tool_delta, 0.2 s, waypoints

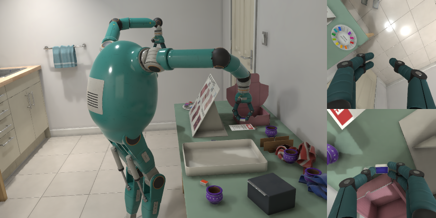R 404 583 1590, 0 100 0, -88 0 48, 25, tips 0 -21 145, 12 21 146, -12 21 146. L -48 302 2258, -1 100 0, -80 0 60, 34, tips 0 26 145, 12 -25 147, -12 -25 147. Base. Camera 660, -2 30 95, 100 7 0

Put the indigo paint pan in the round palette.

R498502448500500498486t500511496i500492498m500490497 L500500500500500500501t500500500i500499500m500500500 B500500500
